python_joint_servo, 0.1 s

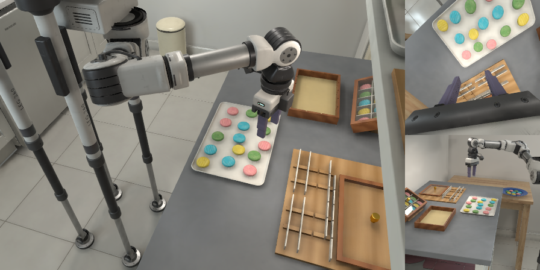R joints 72 109 -82 104 -70 93 -126, 695 -139 187, 0 0 -100, 35 94 0, 56. Torso joints 636. Base. Camera 738 -783 758, -24 68 -69, 95 31 -2
arm.servo_j([1.254, 1.896, -1.423, 1.808, -1.215, 1.630, -2.192])
arm.gripper.move(0.056)
torso.move(0.636)
base.move(0.000, 0.000, 0.000)

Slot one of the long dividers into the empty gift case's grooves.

arm.servo_j([1.174, 1.897, -1.488, 1.735, -1.239, 1.596, -2.027])
arm.gripper.move(0.016)
